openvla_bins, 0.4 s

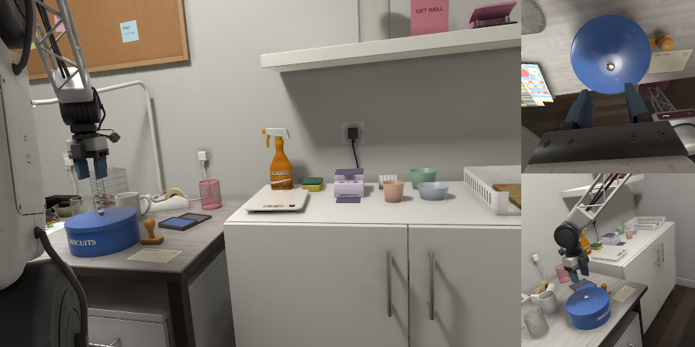R -482 2 1055, 8 98 19, 96 -3 -27, 50. Camera 375, -8 -98 -19

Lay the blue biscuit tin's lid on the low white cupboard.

137 170 138 128 128 128 136
